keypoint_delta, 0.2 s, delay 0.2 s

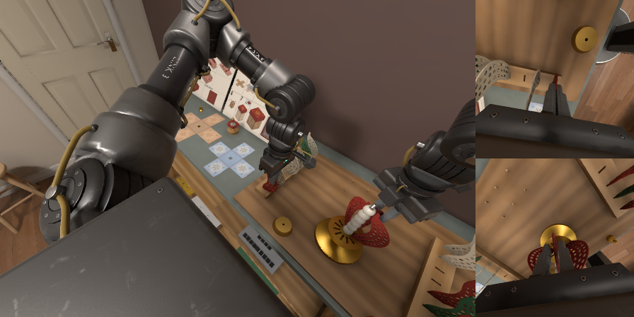R 360 431 217, 0 100 0, 20 0 -98, 16. L 116 477 361, 0 100 0, -74 0 -67, 1. Base. Camera 593, 0 72 69, 100 0 0

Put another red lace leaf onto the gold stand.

R513456501491501496508501501 L520454477505500503494500501 B500500500
